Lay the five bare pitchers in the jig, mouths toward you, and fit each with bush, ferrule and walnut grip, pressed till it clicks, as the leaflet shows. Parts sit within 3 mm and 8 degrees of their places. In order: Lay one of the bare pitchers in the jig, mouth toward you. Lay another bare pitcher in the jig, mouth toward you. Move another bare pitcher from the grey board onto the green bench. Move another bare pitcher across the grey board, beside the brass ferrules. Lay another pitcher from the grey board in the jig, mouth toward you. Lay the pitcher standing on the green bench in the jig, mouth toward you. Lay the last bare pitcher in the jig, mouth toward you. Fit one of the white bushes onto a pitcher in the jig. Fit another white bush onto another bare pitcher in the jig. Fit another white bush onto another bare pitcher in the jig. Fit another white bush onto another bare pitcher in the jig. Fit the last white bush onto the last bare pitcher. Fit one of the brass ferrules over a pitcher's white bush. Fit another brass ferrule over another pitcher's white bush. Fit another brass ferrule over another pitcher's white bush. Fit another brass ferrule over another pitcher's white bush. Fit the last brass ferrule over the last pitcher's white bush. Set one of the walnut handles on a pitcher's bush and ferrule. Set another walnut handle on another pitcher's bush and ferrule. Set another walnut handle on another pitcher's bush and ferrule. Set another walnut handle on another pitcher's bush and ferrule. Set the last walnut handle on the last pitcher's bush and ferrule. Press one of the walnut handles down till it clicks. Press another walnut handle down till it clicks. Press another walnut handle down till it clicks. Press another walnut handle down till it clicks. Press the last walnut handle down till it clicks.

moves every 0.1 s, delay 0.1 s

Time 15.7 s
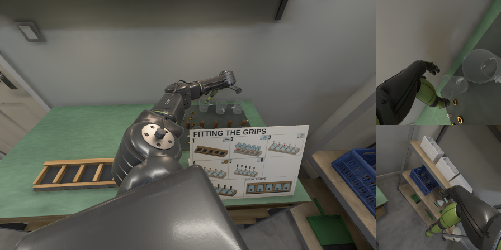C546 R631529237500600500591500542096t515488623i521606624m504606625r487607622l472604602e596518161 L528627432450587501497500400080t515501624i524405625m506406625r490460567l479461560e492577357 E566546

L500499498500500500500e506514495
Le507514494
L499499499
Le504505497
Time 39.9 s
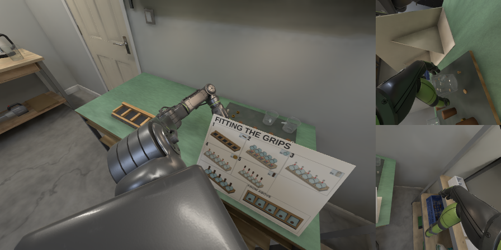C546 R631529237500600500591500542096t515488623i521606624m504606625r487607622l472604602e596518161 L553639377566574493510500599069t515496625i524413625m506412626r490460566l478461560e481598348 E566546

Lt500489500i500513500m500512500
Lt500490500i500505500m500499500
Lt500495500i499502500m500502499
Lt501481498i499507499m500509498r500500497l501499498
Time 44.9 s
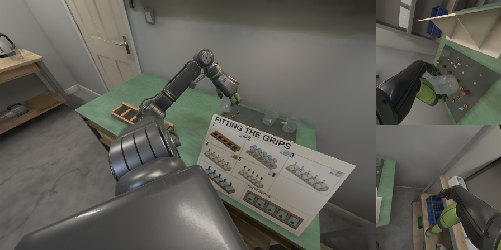C546 R631529237500600499591500542096t515488623i521606624m504606625r487607622l472604602e596518161 L546599385525590536422497563053t515488625i524422625m506419625r490457556l478458551e465592350 E566546

L489499509493468506500e498502498
L488499509491467505500
L487497510490467504500
L485495512489466503500e494492503
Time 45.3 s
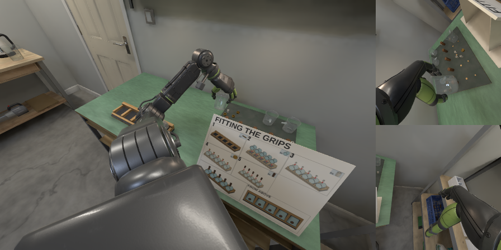C546 R631529237500600500591500542096t515488623i521606624m504606625r487607622l472604602e596518161 L540599390501595530402495518053t515488625i524422625m506419625r490457556l478458551e464592349 E566546

L483493513488464501500e492489504
L481492514488463500500e490488503
L478491516487462498500e489486503
L474488518486460495500e487486502
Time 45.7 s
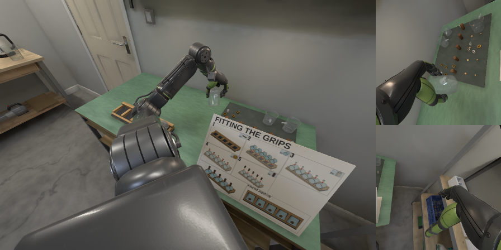C546 R631529237500600500591500542096t515488623i521606624m504606625r487607622l472604602e596518161 L531596396490599509407494463053t515488625i524422625m506419625r490457556l478458551e460586351 E566546

L470486520486459493500e486489500
L466483521487457491500e485491498
L462482519489458488500e484495495
L461482516491461487500e483500492
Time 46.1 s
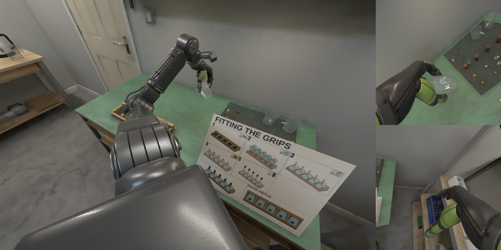C546 R631529237500600500591500542096t515488623i521606624m504606625r487607622l472604602e596518161 L517590404507599487446493416053t514488625i524422625m506419625r490457556l478458551e453583349 E566546

L461485511493464487500e482503490
L461487507495467487500e481507487
L459491503497469486500e480512483
L457496498498469486500e477515477
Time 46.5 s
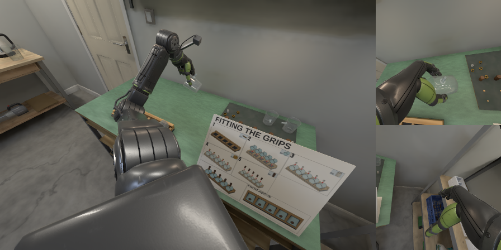C546 R631529237500600500591500542096t515488623i521606624m504606625r487607622l472604602e596518161 L501584409535593490494492401053t514488625i524422625m506419625r490457556l478458551e445587343 E566546

L456502493500470486500e473517470
L456506489502472487500t504464491m500519496e470517464
L457509486503474489500e469515460
L459509484503477490500e471511458
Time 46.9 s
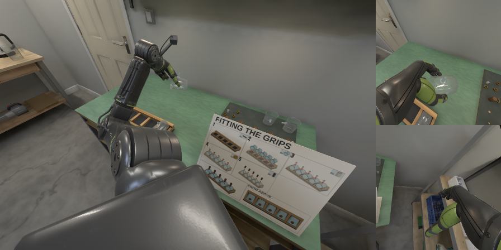C546 R631529237500600500591500542096t515488623i521606624m504606625r487607622l472604602e596518161 L483587406553584512535491407053t515488625i524422625m506419626r490457556l478458551e433594328 E566546

L461508483504480492500e474507457
L464507483504482493500e477504459
L467506483503483494500e480501462
L469505483503484495500e482499463
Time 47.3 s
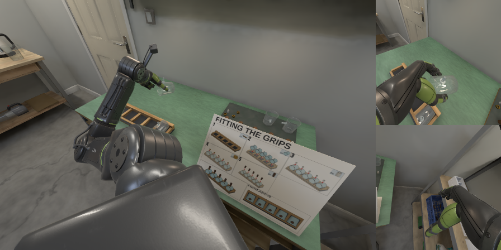C546 R631529238500600500591500542096t515488623i521606624m504606625r487607622l472604602e597518161 L467590400556576533559491420053t515488625i524422625m506419626r490457556l478458551e422596310 E566546

L471502483504486496500e485496465
L472500484503487496500e487495467
L475499485503487497500e489494471
L477498485503488498500e491494474
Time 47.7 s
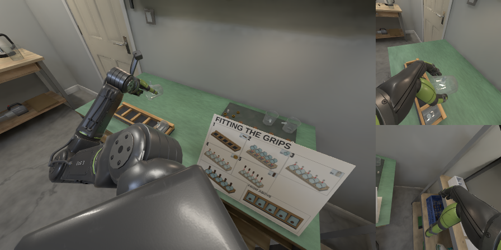C546 R631529238500600500591500542096t515488623i521606624m504606625r487607622l472604602e597518161 L454591394551571548574491434053t515488625i524422625m506419626r490457556l478458551e417594295 E566546

L480497486503490498500e493494477
L483496489502492498500e494494481
L486496490502493498500e496494485
L489497492501494499500e497495488
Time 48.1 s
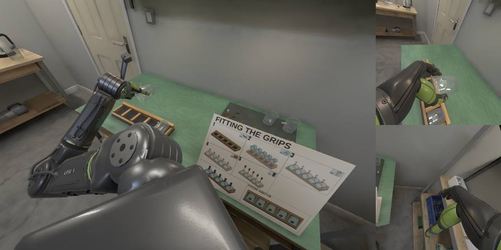C546 R631529238500600500591500542096t515488623i521606624m504606625r487607622l472604602e597518162 L446589389546567557582491444053t515488625i524422625m506419626r490457556l478458551e414592287 E566546

L493497495501496500500e497496492
L496498497501498500500e499498496
Le500500498
hold
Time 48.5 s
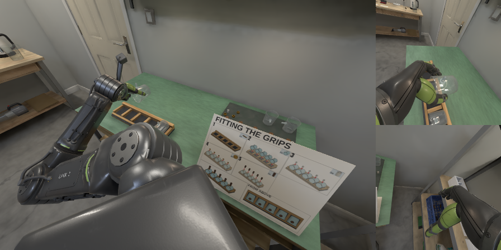C546 R631529238500600500591500542096t515488623i521606624m504606625r487607622l472604602e597518161 L444589388544567560584491447053t515488625i524422625m506419626r490457556l478458551e413591284 E566546

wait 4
L502499500
hold
hold
L501501499
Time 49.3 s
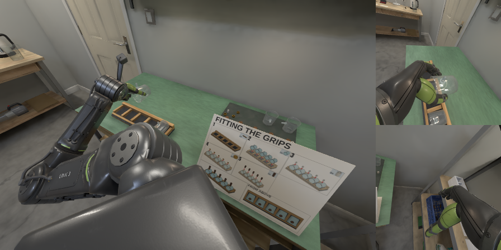C546 R631529238500600500591500542096t515488623i521606624m504606625r487607622l472604602e597518161 L444589388544567560584491447053t515488625i524422625m506419626r490457556l478458551e413591285 E566546

L501510499e507514498
L501522499e517529495
L501537499e528541490
L501549499e529538483
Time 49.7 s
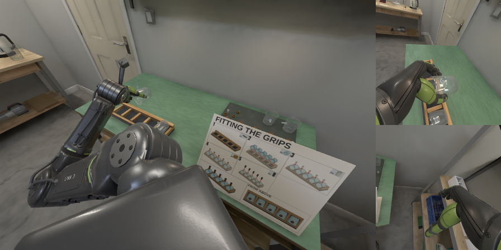C546 R631529238500600500591500542096t515488623i521606624m504606625r487607622l472604602e597518162 L444596388544567560584491447053t515488625i524422625m506419626r490457556l478458551e421602282 E566546

L502553499e524528480
L501550499e519519481
L501542499e512510485
L500533499e508506489
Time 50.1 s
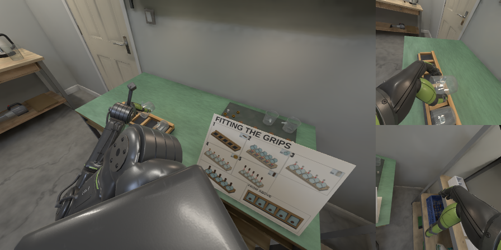C546 R631529238500600500591500542096t515488623i521606624m504606625r487607622l472604602e596518162 L444619388545567560584491447053t515488625i524422625m506419626r490457556l478458551e429611274 E566546

L500522499e507505493
L501513499
L500507499
L500503499
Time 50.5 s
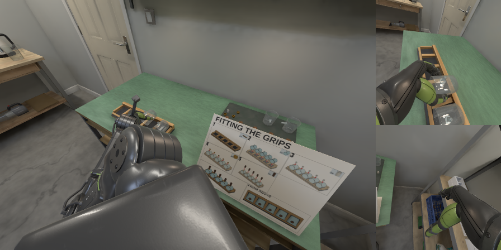C546 R631529238500600500591500542096t515488623i521606624m504606625r487607622l472604602e596518162 L444628388544567560584491447053t515488625i524422625m506419626r490457556l478458551e431613272 E566546

hold
hold
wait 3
L499503500502500499500
L498508500503499498500
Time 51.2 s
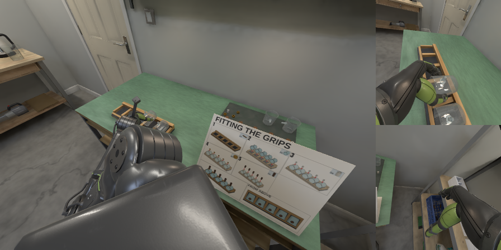C546 R631529238500600500591500542096t515488623i521606624m504606625r487607622l472604602e596518162 L444629388545566560584492447053t515488625i524422625m506419626r490457556l478458551e432613271 E566546

L499512500502499498500
L500512500502500498500
L500510501501500499500
L501508501
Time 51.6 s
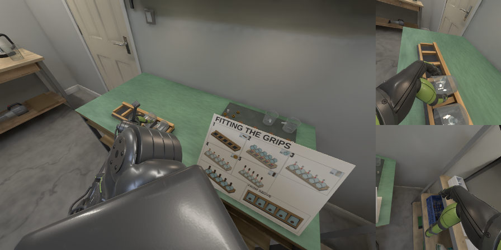C546 R631529238500600500591500542096t515488623i521606624m504606625r487607622l472604602e596518162 L444634388546563563584491447053t515488625i524422625m506419626r490457556l478458551e435616270 E566546

hold
hold
hold
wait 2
L499499500
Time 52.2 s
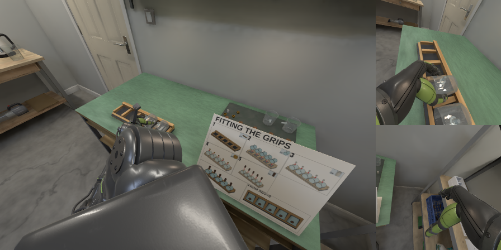C546 R631529238500600500591500542096t515488623i521606624m504606625r487607622l472604602e596518162 L444636389546563563584491447053t515488625i524422625m506419626r490457556l478458551e436616270 E566546

hold
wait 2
L500500499
L500502499
L500504500
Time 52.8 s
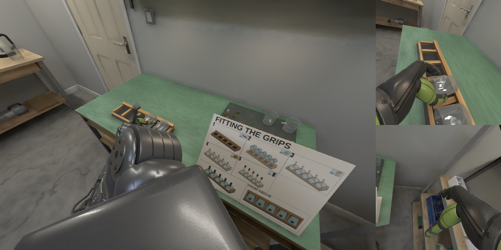C546 R631529238500600500591500542096t515488623i521606624m504606625r487607622l472604602e596518162 L443636389546563563584491447053t515488625i524422625m506419626r490457556l478458551e436616270 E566546

L501504500
L501504499
L500503499
L500502499
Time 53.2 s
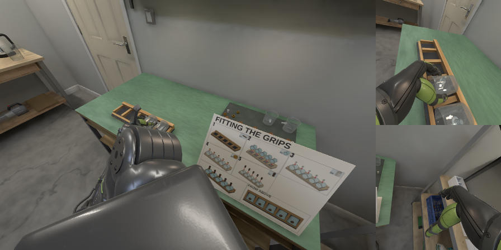C546 R631529238500600500591500542096t515488623i521606624m504606625r487607622l472604602e596518162 L444638389546563563584491447053t515488625i524422625m506419626r490457556l478458551e437617270 E566546

hold
hold
Lt504464491
hold
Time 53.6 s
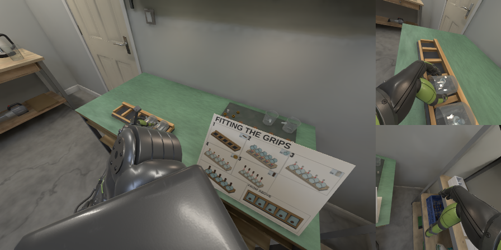C546 R631529238500600500591500542096t515488623i521606624m504606625r487607622l472604602e596518162 L444639389546563563584491447053t515488625i524422625m506419626r490457556l478458551e437617270 E566546

hold
L499498500
hold
L499499501
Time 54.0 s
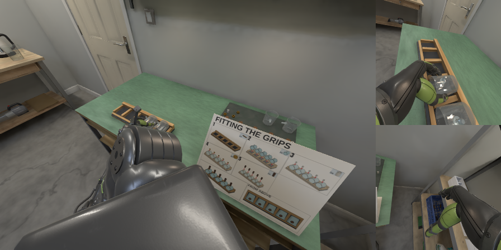C546 R631529238500600500591500542096t515488623i521606624m504606625r487607622l472604602e596518162 L443638389546563563584491447053t516488625i524422625m506419626r490457556l478458551e437617270 E566546

Lt502473495i499513498m499514497
Lt501491499i499505499m500505499
Lt500501500i500499500m500499500
Lt500503500i500497500m501497500
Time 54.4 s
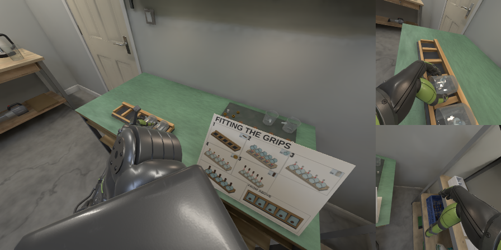C546 R631529238500600500591500542096t515488623i521606624m504606625r487607622l472604602e596518162 L443639389546563563584491447054t516489625i524422625m506418626r490457556l478458551e436617270 E566546

Lt500504500i500495500m500495500
L500499499t499504500i500494500m500495500r500500503l500502504
Lt499501500i500496500m500499500r500501504l500501503
Lt499499500m500502500r500502507l501502506
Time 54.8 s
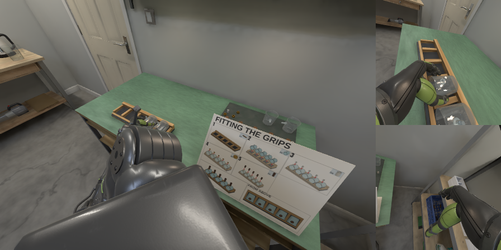C546 R631529238500600500591500542096t515488623i521606624m504606625r487607622l472604602e596518162 L443639389546563563584491447064t516493625i524416625m506413626r490458558l478460553e436617270 E566546

Lt499498500r500501504l501500503
Lt500498500r500499503l500500503
Lr500500502l500500502
L500498500t500499500r500500502
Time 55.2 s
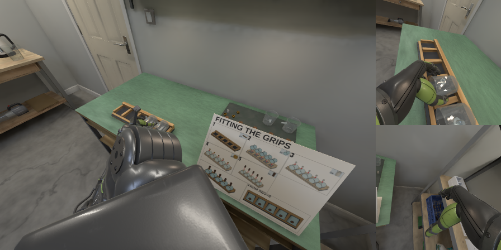C546 R631529238500600500591500542096t515488623i521606624m504606625r487607622l472604602e596518162 L443639389546563563584491447061t515492625i524415625m506415626r490458564l478460558e436617270 E566546

L500490500
L500479500r500501501l501500501e490493503
L500468500e486489505
L500461500r500501501e485488507
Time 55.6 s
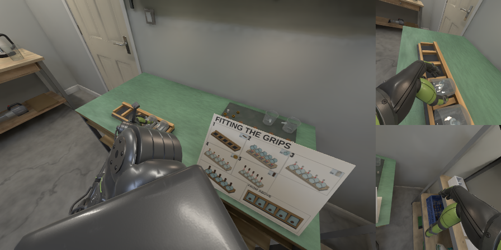C546 R631529238500600500591500542096t515488623i521606624m504606625r487607622l472604602e596518162 L443630389546563563585491447061t515491625i524415625m506416626r490460565l479461559e433614271 E566546

L500460499e485488509
L501464500e486489509
L500474500e489491508
L500483500e493493505
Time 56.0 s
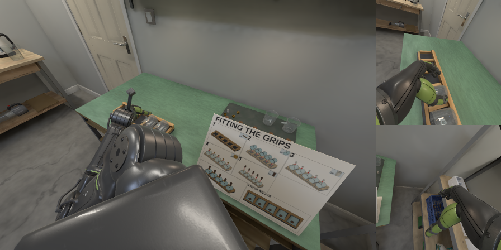C546 R631529238500600500591500542096t515488623i521606624m504606625r487607622l472604602e596518162 L443616389546563563585491447061t515491625i524415625m506416626r490460566l479461559e427609275 E566546

L500491500
L501496500
hold
hold
B501501499
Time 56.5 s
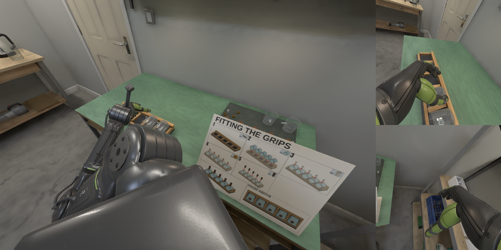C546 R631529238500600500591500542096t515488623i521606624m504606625r487607622l472604602e596518162 L443614389546563563584491447061t515491625i524415625m506416626r490460566l479461559e426608275 E566546

B508505489
B519511472
B529516459
B531517457
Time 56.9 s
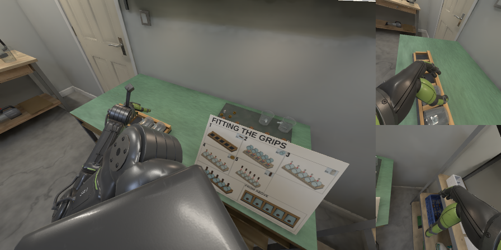C546 R632529238500600500591500542096t515488623i521606624m504606625r487607622l472604602e598519164 L444613390546563563584491447061t515491625i524415625m506416626r490460566l479461559e430609281 E566546

L503501504 B524514467
B511507484
hold
hold
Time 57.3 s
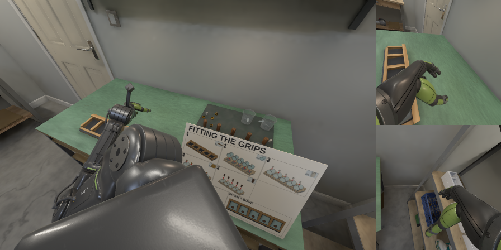C546 R631530237499600499591501542096t515488623i521606624m504606625r487607622l472604602e594518158 L442614388546564562585491447061t515491625i524415625m506416626r490460566l479461559e424608271 E566546

hold
hold
hold
hold
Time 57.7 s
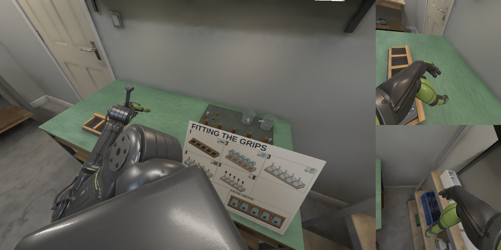C546 R631529238500600500591500542096t515488623i521606624m504606625r487607622l472604602e597518162 L443613389546563563584491447061t515491625i524415625m506416626r490460566l479461559e427608276 E566546

hold
hold
hold
L503495501498501497500t500506500i499494500m500494500
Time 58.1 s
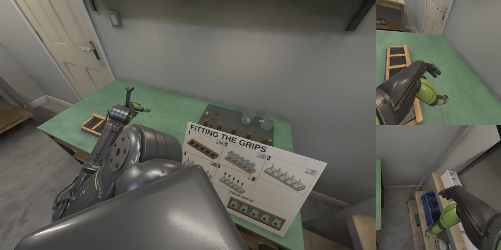C546 R631529238500600500591500542096t515488623i521606624m504606625r487607622l472604602e596518162 L443614389546563563584491447061t515491625i524415625m506416626r490460566l479461559e426608275 E566546

L509493504496503494500t500510500i499490500m500490500
R501500501 L516496507493506490500
L522499510491509486500i500496500
L526501512489511483500t500501500
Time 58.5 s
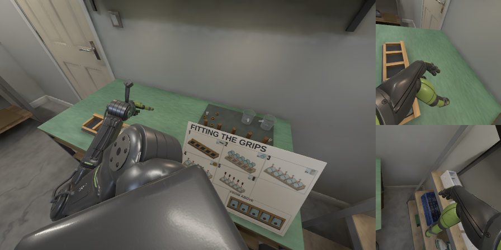C546 R631529238500600500591500542096t515488623i521606624m504606625r487607622l472604602e596518162 L449612391557562554579477443079t515500625i523406626m506406626r490460566l479461559e423605283 E566546

L528502513487512481500
L530501511486513481500
L531501508486514481500
L531502505487515482500
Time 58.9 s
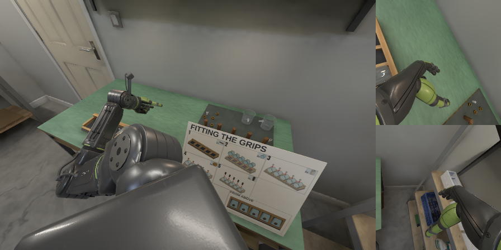C546 R631529238500600500591500542096t515488623i521606624m504606625r487607622l472604602e597518161 L462613395581550530556445439080t515501625i523406626m506406626r490460566l479461559e422602296 E566546

L531502502487517483500
L531502499488518484500
L531502497488519485500
L532502492489520487500
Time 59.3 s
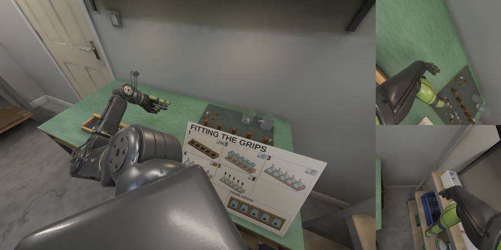C546 R631529238500600500591500542096t515488623i521606624m504606625r487607622l472604602e597518161 L476614395595530498523422442080t515501625i523406626m506406626r490460566l479461559e426602309 E566546

L533502487491522489500
L533503483492524491500
L533502481493525492500
L534501478495525495500
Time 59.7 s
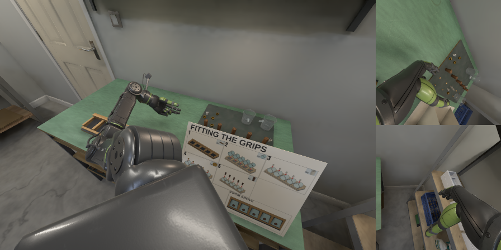C546 R631529238500600500591500542096t515488623i521606624m504606625r487607622l472604602e596518161 L491615388592511462491413452080t515501625i523406626m506406626r490460566l479461559e432601320 E566546

L536501476497526498500
L537501474500527502500
L538500473504526505500e513488524
L539499472506525507500e513486524
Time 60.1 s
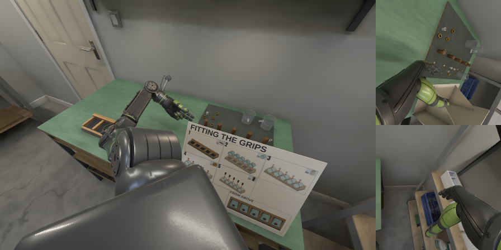C546 R631529238500600499591500542096t515488623i521606624m504606625r487607622l472604602e596518161 L506616376570509429472412462080t515501625i523406626m506406626r490460566l479461559e439598330 E566546

L540499473508524509500e516485526
L542499476510521511500e518480529
L542498479513518513500
L540498482515515515500
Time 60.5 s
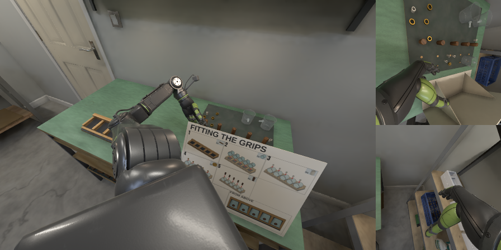C546 R631529238500600499591500542096t515488623i521606624m504606625r487607622l472604602e596518161 L523617364539527412472412461080t515501625i523406626m506406626r490460566l479461559e446589343 E566546

L538498485515512515500e526468529
L534498487515508513500e529477523
L530497487515505512500e529488516
L527498486514504511500e533501511
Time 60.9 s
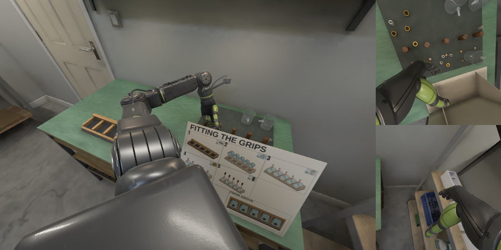C546 R631529238500600499591500542096t515488623i521606624m504606625r487607622l472604602e596518161 L537618358514552416483417446080t515501625i523406626m506406626r490460566l479461559e458579353 E566546

L527498485514503512500e539511507
L529498482516501512500e543512505
L523497485514500509500e535506503
L513498490509500506500e522501502
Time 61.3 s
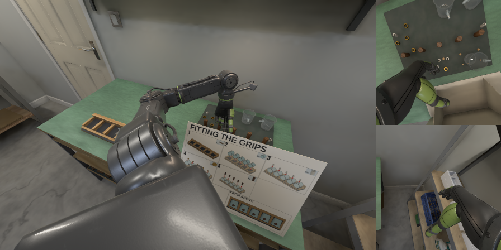C546 R631529238500600499591500542096t515488623i521606624m504606625r487607622l472604602e596518161 L549618352500570429495429430080t515501625i524406626m506406626r490460566l479461559e475583356 E566546

L505499495e510499501
hold
L500498499
hold
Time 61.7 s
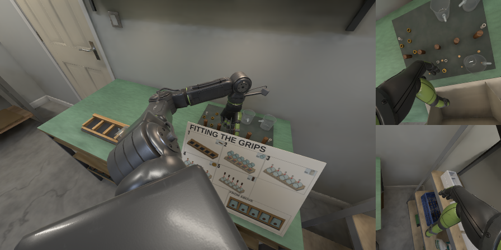C546 R631529238500600500591500542096t515488623i521606624m504606625r487607622l472604602e596518161 L551619351498574433498433426080t515501625i523406626m506406626r490460566l479461559e477583356 E566546

hold
Le499493503
Le496483506
L499498499501500500500e496478507
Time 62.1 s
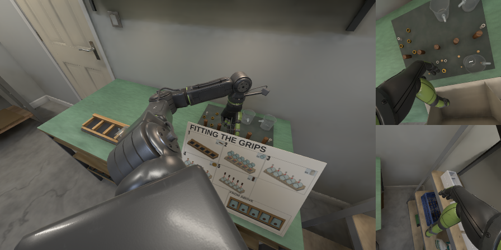C546 R631529238500600499591501542096t515488623i521606624m504606625r487607622l472604602e596518161 L551619351498574433497433426080t515501625i523406626m506406626r490460566l479461559e476579357 E566546

Le497478506
Le497482504
Le499482504
Le499482504
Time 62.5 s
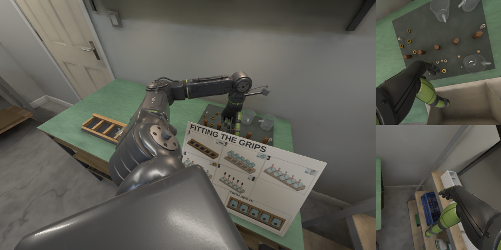C546 R631529238500600500591500542096t515488623i521606624m504606625r487607622l472604602e596519161 L551619351498574433497433426080t515501625i523406626m506406626r490460566l479461559e475570360 E566546

Le499487502
Le500487502
Le500486502
Le502487502
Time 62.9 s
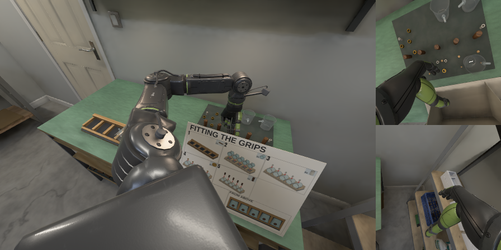C546 R631529238500600500591500542096t515488623i521606624m504606625r487607622l472604602e596518161 L551619351498574433498433426080t515501625i523406626m506406626r490460566l479461559e475564360 E566546

Le500489501
Le500490501
Le501489501
Re499500500 Le502488501
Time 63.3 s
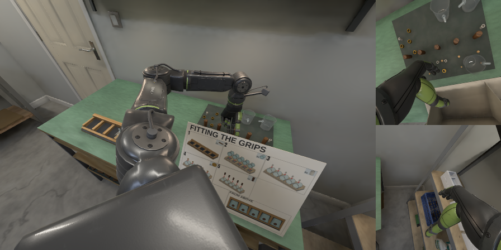C546 R631529238500600500591500542096t515488623i521606624m504606625r487607622l472604602e596518161 L551619351498574433497433426080t515501625i523406626m506406626r490460566l479461559e475559361 E566546

Le502488501
Re499499500 Le502489500
Re499499500 Le503488500
Re502503502 Le503489500
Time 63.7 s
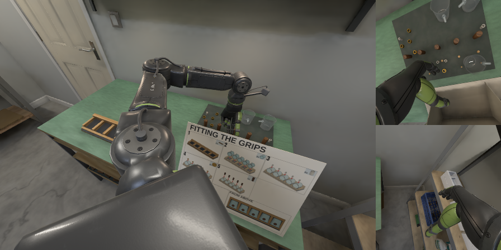C546 R631529238500600499591500542096t515488623i521606624m504606625r487607622l472604602e595518161 L551619351498574433497433426080t515501625i523406626m506406626r490460566l479461559e475553361 E566546

L499498499
hold
hold
hold
